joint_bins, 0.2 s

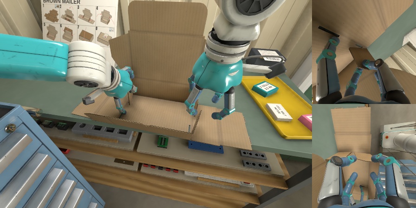R joints 94 26 -108 99 82 -57 -35, 411 -62 130, 13 -2 -99, -63 77 -9, 49, tips 0 -32 123, 31 0 123, 0 31 123, -32 0 123. L joints 46 39 -74 97 14 -61 -12, 524 162 63, 66 -8 -74, 11 99 -1, 0, tips 0 4 121, 75 0 121, 0 -5 123, -48 0 123. Torso joints 600. Base. Head 9 42. Camera 157 12 351, 73 11 -67, 15 -99 0

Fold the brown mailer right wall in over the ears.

127 127 128 126 128 128 127 101 128 128 128 128 128 128 128 128 128 128 128 128 128 128 128 128 128 128 128 1 128 128 128 128 128 128 128 128 128 128 128 128 128 128 128 128 128 128
